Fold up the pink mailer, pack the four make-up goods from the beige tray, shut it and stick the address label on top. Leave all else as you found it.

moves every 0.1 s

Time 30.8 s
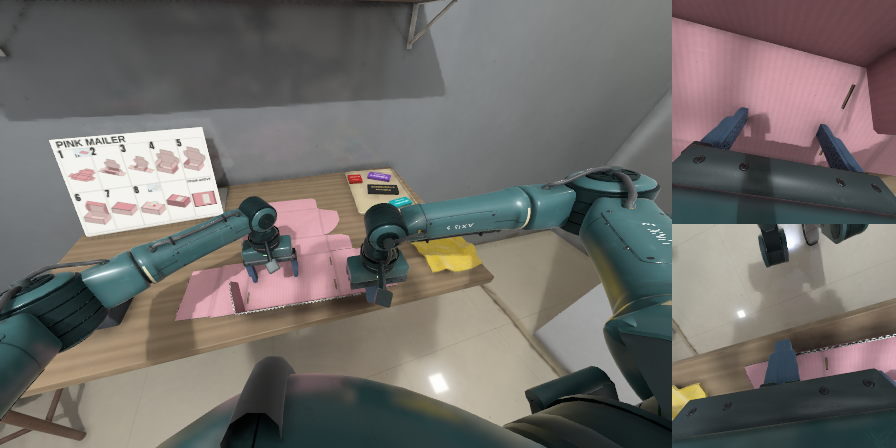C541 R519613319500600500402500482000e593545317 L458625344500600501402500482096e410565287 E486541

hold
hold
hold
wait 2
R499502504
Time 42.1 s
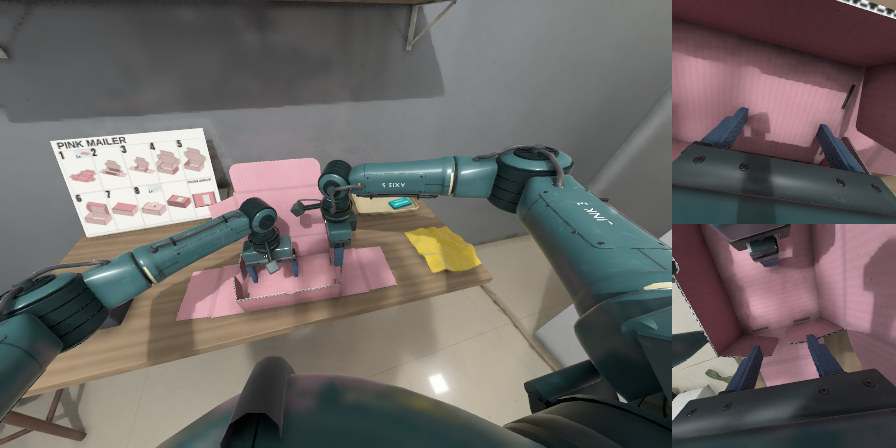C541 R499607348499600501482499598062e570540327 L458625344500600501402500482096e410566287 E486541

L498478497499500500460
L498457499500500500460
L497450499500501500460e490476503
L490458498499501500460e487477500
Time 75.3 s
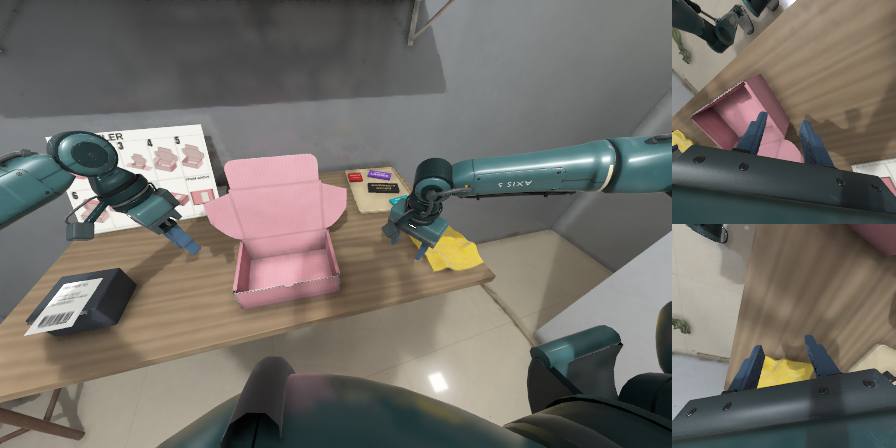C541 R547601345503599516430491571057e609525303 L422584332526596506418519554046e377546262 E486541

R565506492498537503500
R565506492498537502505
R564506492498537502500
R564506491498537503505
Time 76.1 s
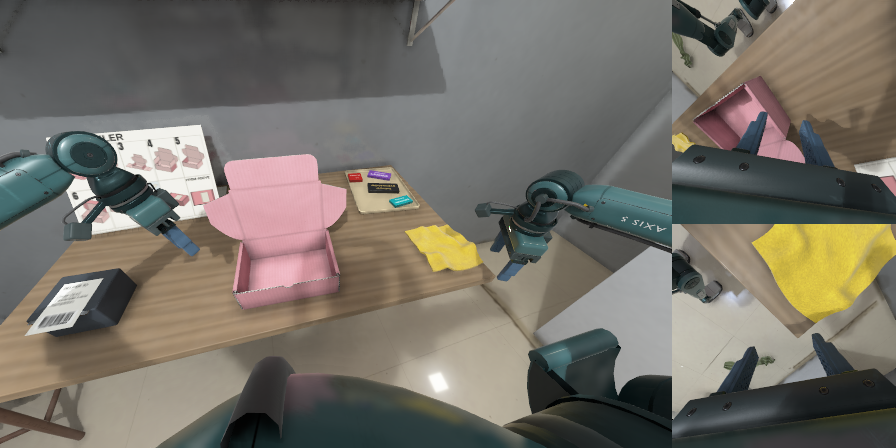C541 R601606338504600504534494594076e630540268 L422584332526596505419519555046e377546262 E486541

R563505492498537503500e504512477
R563505491499537503505e502510484
R562505491498537502500e501506489
R558505492498535502500
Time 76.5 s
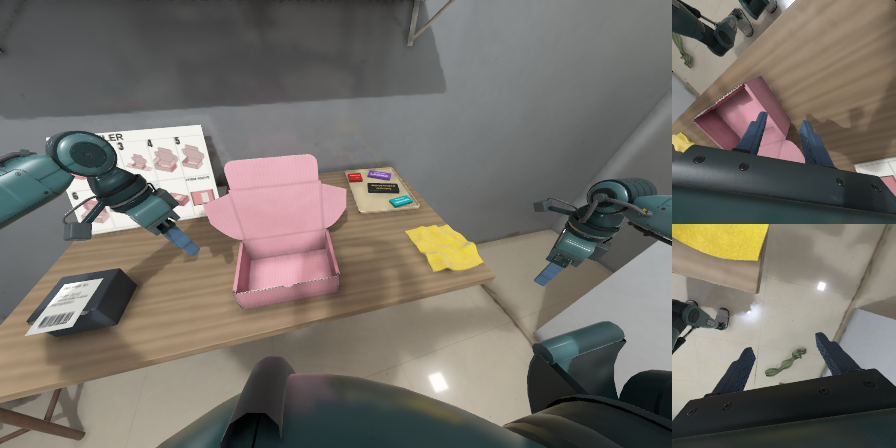C541 R625608335501600500575499567085e631545260 L422584332526596505418519555046e377546262 E486541

R536503496499521501500
R513501499500507500500
hold
hold
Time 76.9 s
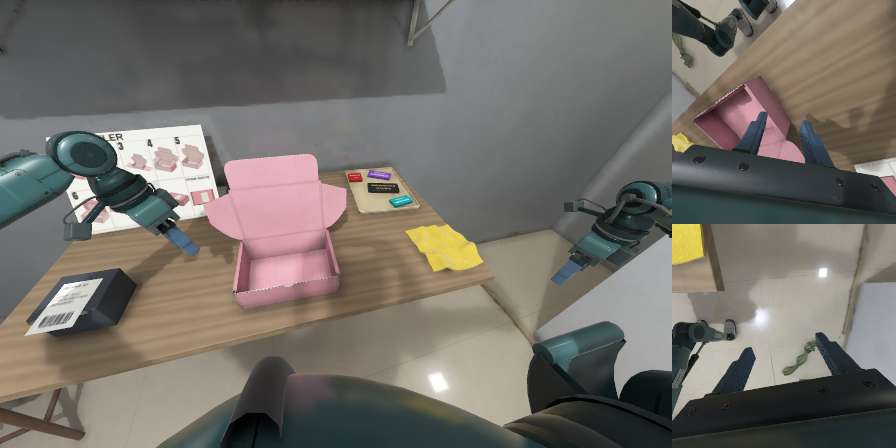C541 R638609333499600499589502545085e631544260 L422584332526596505418519555046e377546262 E486541

hold
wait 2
R500500500
R500499499
hold
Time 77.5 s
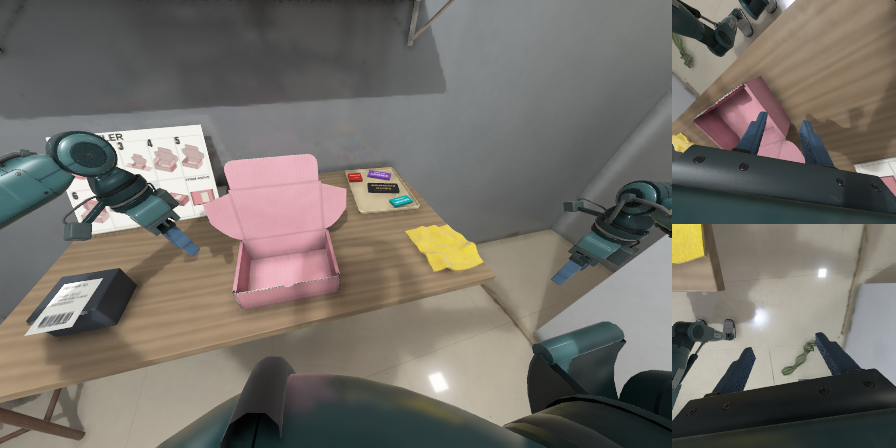C541 R638609333499600499589501545085e631545259 L422584332526597505418519555046e377546262 E486541

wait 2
B500499501
B499497504
B499493510
B499489517
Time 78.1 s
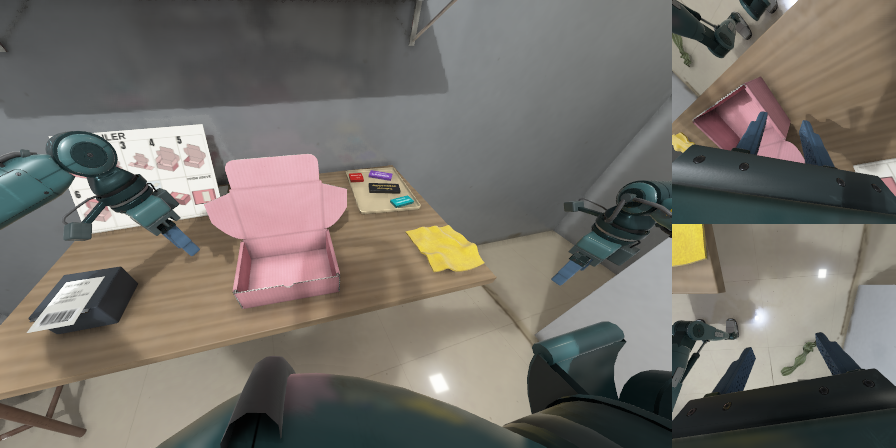C541 R638608333499600499589501545085e631545259 L422584332526596505418519555046e378546262 E486541

B498486523
B498483527
B498480532
B497476537
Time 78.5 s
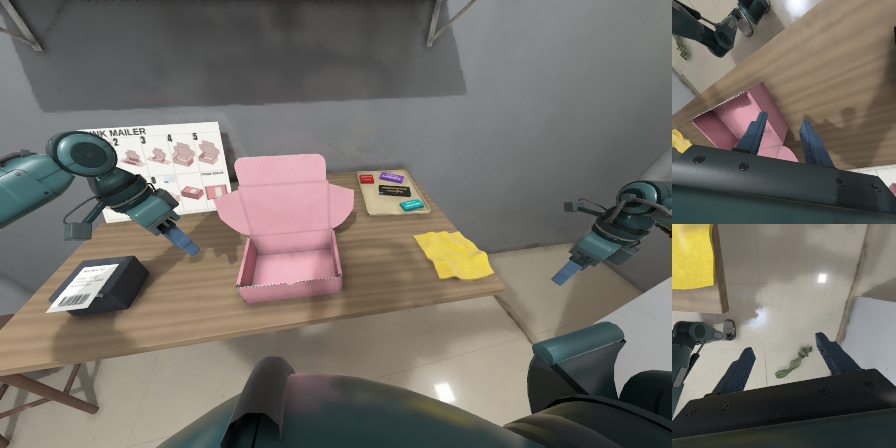C541 R638608333499600499589501545085e631545259 L422584332526596505418519555046e378546262 E486541

B497474542
B497471546
B497469550
B497466553
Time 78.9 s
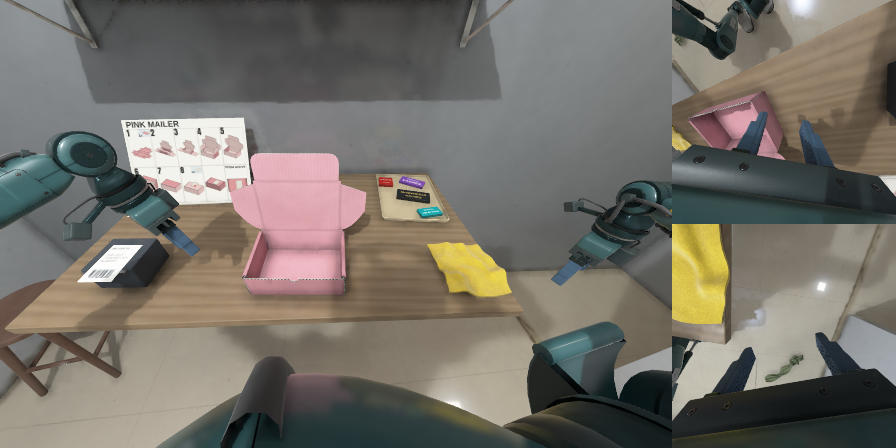C541 R638609333499600499589501545085e631545259 L422584332526596505418519555046e378546262 E486541

B497465556
B497464558
B496462560
B496461562
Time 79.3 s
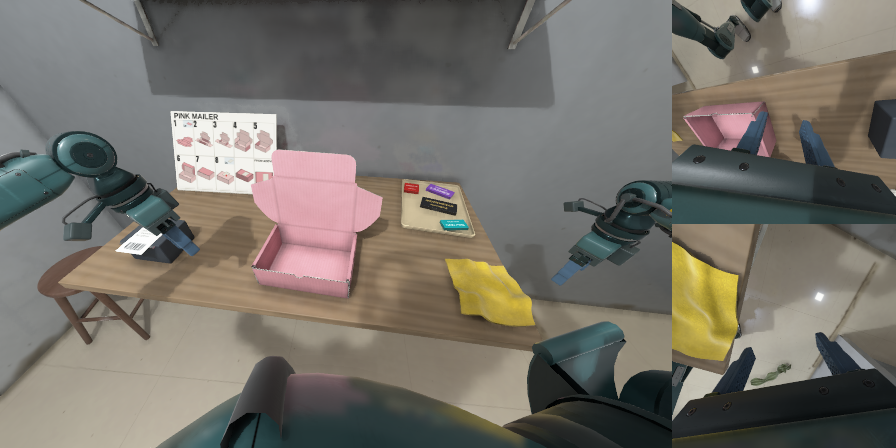C541 R638609333499600499589501545085e631545259 L422584332526596505418519555046e378546262 E486541

B497460563
B497461563
B497461563
B496461563
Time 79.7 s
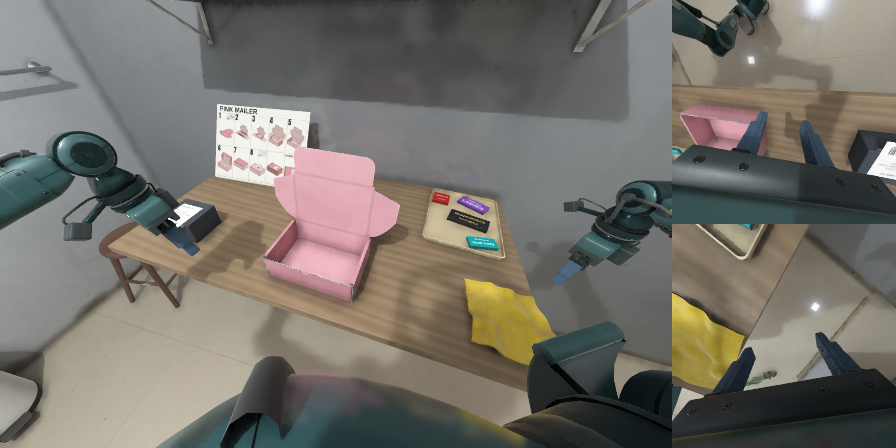C541 R638609333499600499589501545085e631545259 L422584332526596505418519555046e377546262 E486541

B496462561
B496463559
B497464556
B497466554
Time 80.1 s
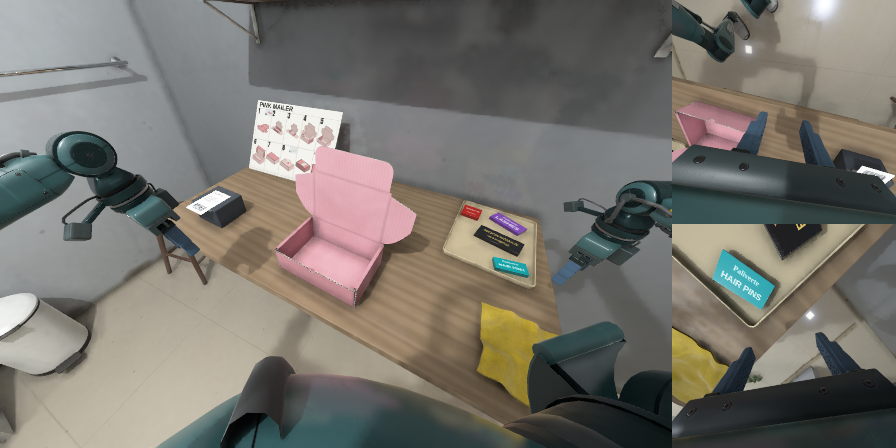C541 R638609333499600499589501545085e631545259 L422584332526596505418519555046e377546262 E486541

B497468551
R500500500 B497470548
B497473544
B497476538
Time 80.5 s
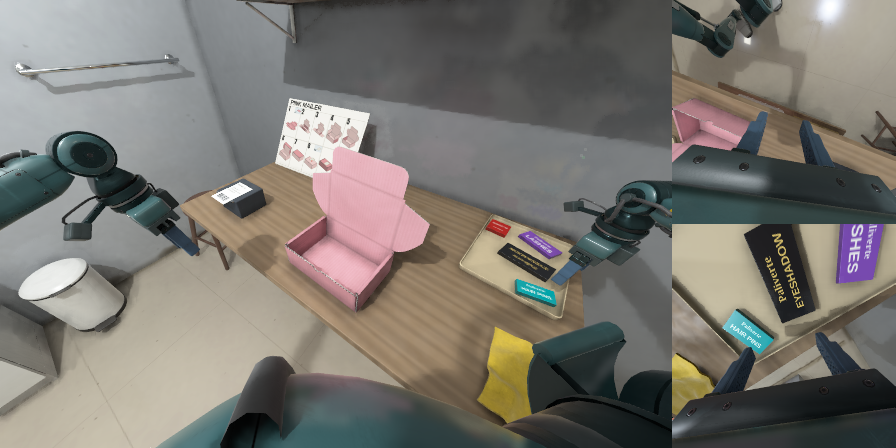C541 R638609333499600499589501545085e631545262 L422584332526596505418519555046e378546260 E486541

B498479534
B498482529
B498485524
B498488518
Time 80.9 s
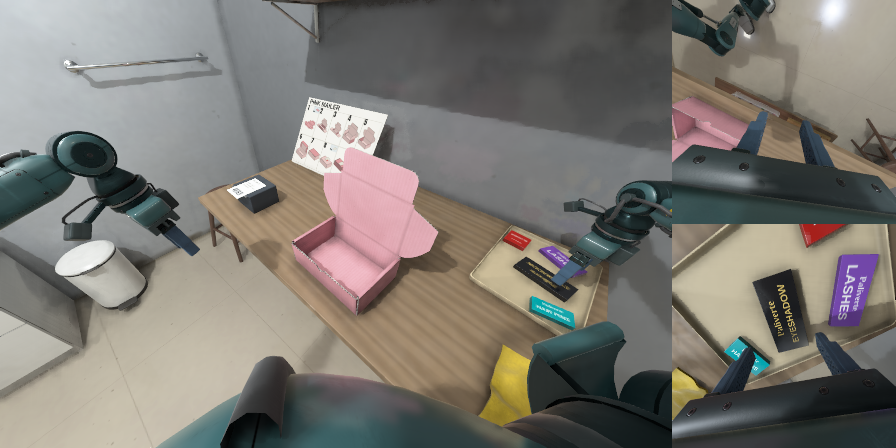C541 R638609333499600499589501545085e631545259 L422584332526596505418519555046e377546262 E486541

B499492513
B500496507
hold
hold
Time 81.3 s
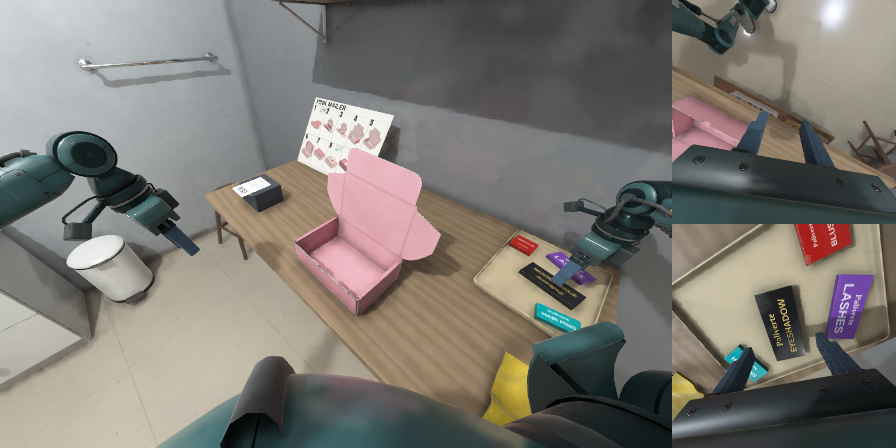C541 R638609333499600499589501545085e631545259 L422584332526597505418519555046e377546262 E486541

hold
hold
hold
E493500
E470500
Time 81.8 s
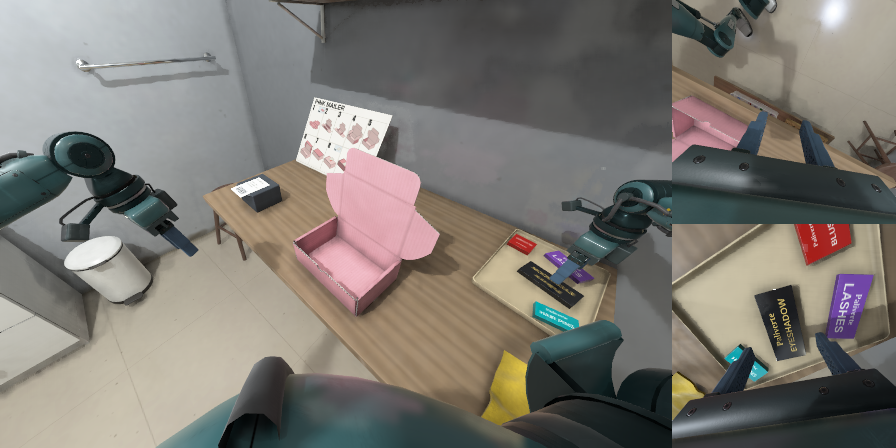C541 R636609335499600499588501547085e630545261 L420584331526597506418519554046e377546260 E485541

E440500
E416500
E410500
E428500
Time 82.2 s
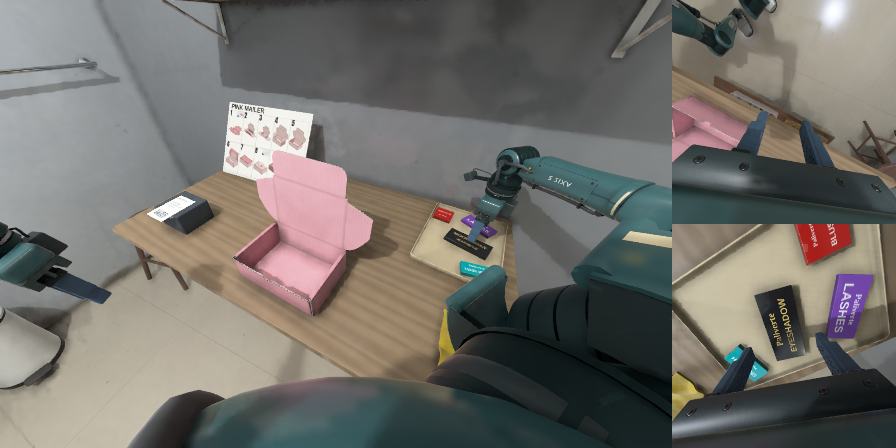C541 R601609369499600499572501570085e616545297 L395584304523597513406519528046e374546224 E468541

hold
hold
hold
hold
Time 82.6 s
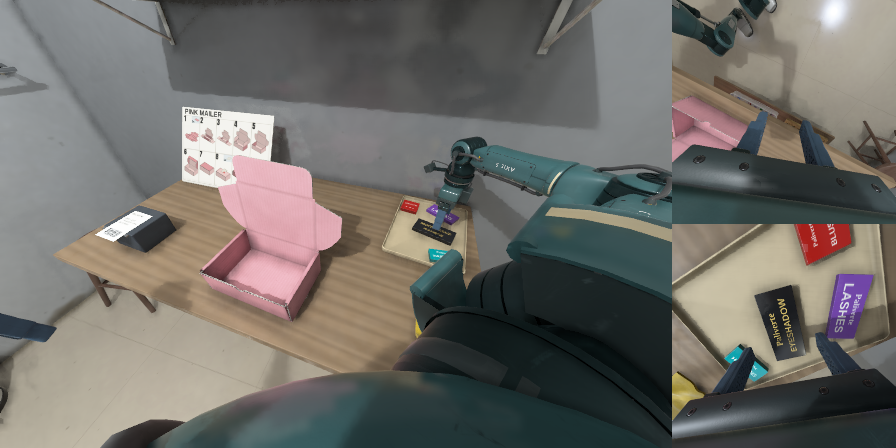C541 R579609383499600499561501579085e605545313 L385584288521597516403519514046e376546206 E460541

hold
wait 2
R496514505501498500500
R493527509501497499500
R495530508501498499500
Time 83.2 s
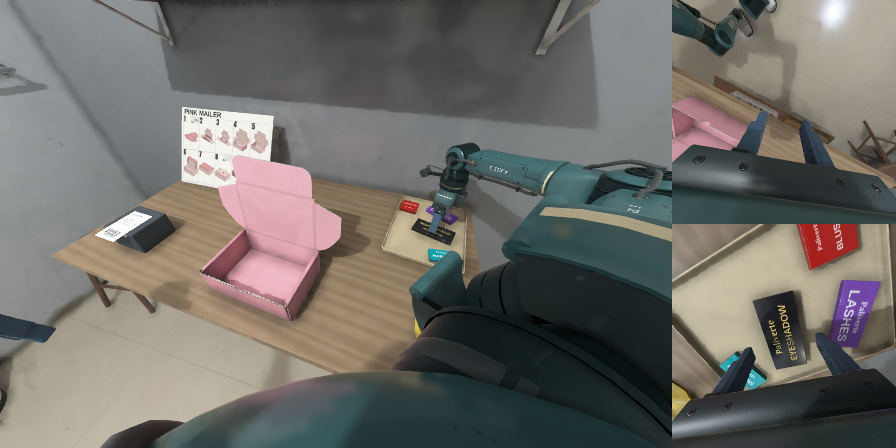C541 R578615385500600499559501581085e603543317 L385584288521597516403519514046e376546206 E460541

R498524503
R500514500
hold
hold
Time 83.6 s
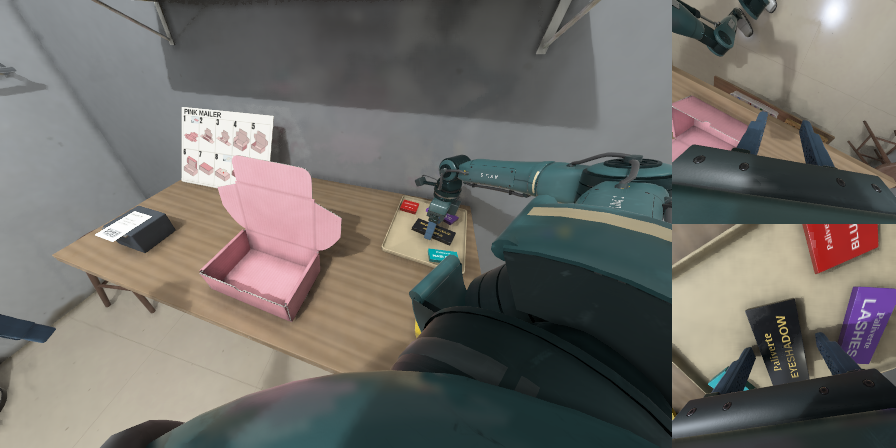C541 R577621385500600500558500581085e602542319 L385584288521597516403519514046e376546206 E460541

R500499500500500500469
hold
hold
hold
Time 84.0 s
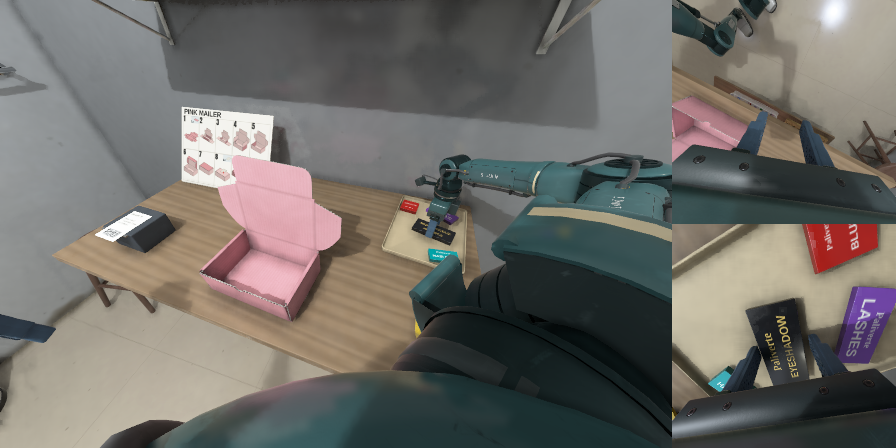C541 R577621385500600500559500581067e602542319 L385584288521597516403519514046e376546206 E460541

hold
hold
hold
R500500500500500500496
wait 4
R497483497500499500500
R492467492
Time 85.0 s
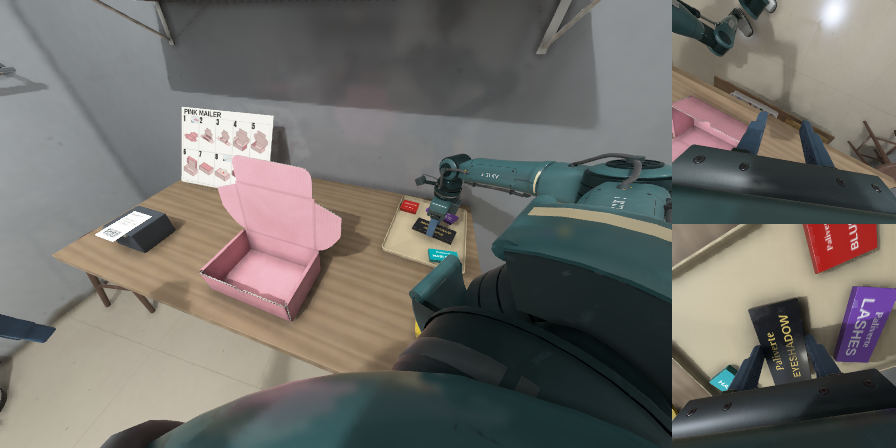C541 R577619385500600500558500582057e602542318 L385584288521597516403519514046e376546205 E460541

R480467480500499500500
R468477468500498500500
R460484459499496500500
R456485454499496501500
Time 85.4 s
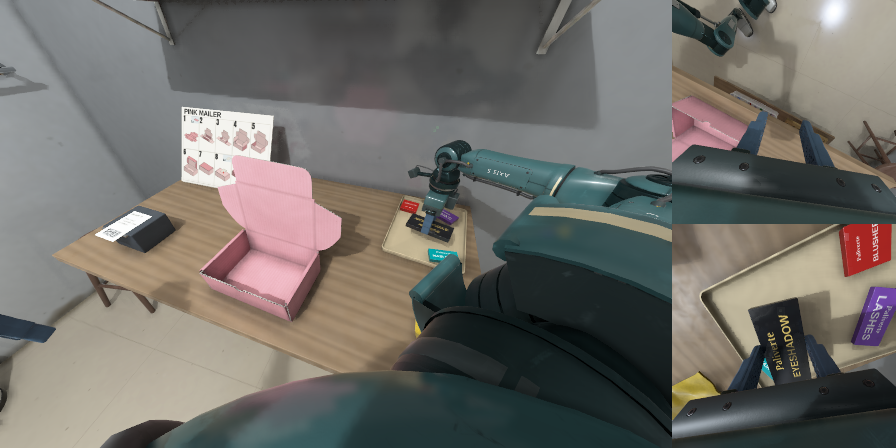C541 R565607373501600501555499584057e607544311 L385584288521597516403519514046e376546206 E460541

R454486452499496501500
R454486452499496501500
R454486452499496500500
R453486452499496501500e492498512
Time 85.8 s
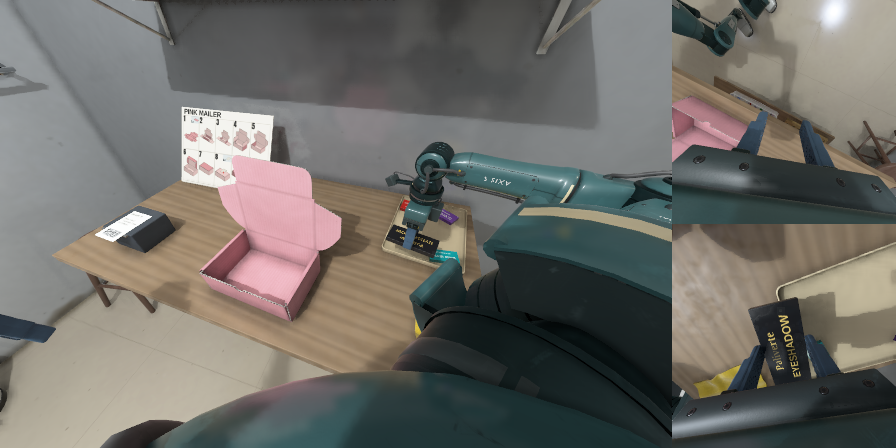C541 R546601352501600501550499587057e608543310 L385584288521597516403519514046e376546206 E460541

R452487454499496501500e488496520
R451488456499496501500
R449491460499496500500
R445493464499495501500
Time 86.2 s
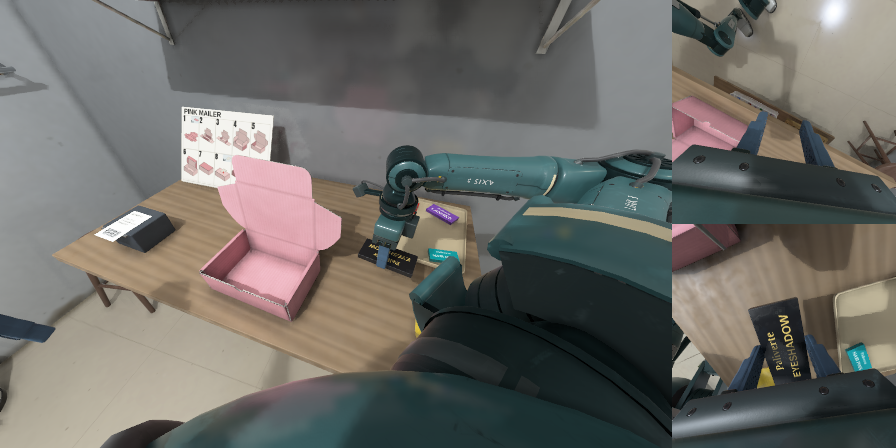C541 R526595334501600501545499589057e599539322 L385584288521597516403519514046e376546206 E460541

R442496470499495501500
R440499475499495501500e435473547
R439500482499496500500
R438500491499497500500
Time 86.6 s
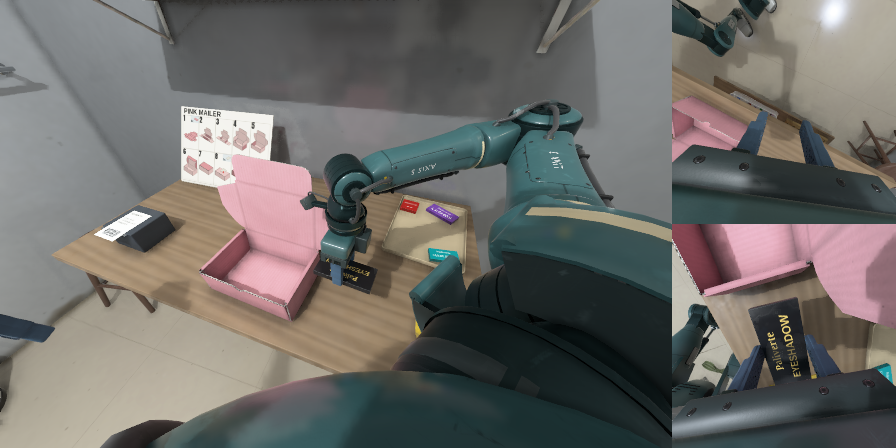C541 R501594323501600501538499592057e573528341 L385584288521597516403519514046e376545206 E460541

R438501502499498501500
R438501513
R437500521
R438501524e443497503
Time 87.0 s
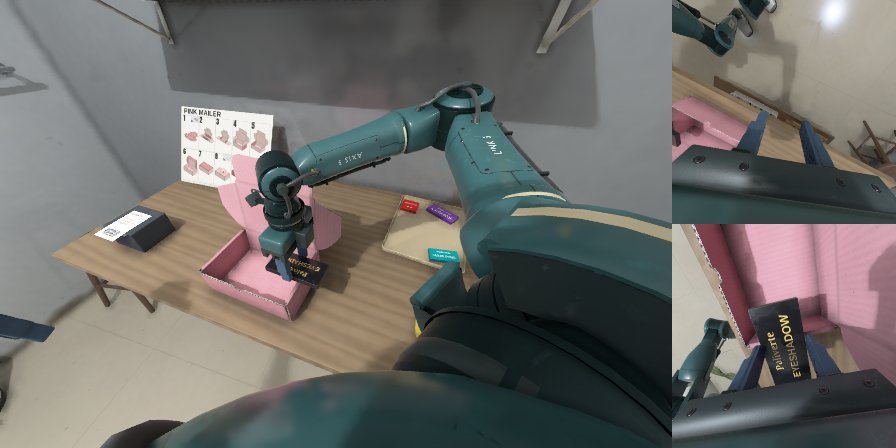C541 R475594328501600500537500593057e546525348 L385584288521597516403519514046e376545206 E460541

R441503524e445499499
R447508522
R463524516
R480539509
